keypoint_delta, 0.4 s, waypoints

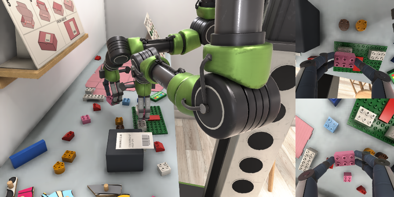R -133 458 783, 0 100 0, 58 0 -82, 44, tips 0 -31 145, 12 30 147, -12 30 146. L -4 454 675, 0 100 0, -12 0 99, 41, tips 0 29 145, 12 -30 146, -12 -30 146. Base. Camera 1281, 2 50 86, 100 -3 0

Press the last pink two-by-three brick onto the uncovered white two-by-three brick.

R500500500509500487491500513t500506499i500496499m500496499 L500527500501500486498500514t500475491i500523493m500523493 B500500500
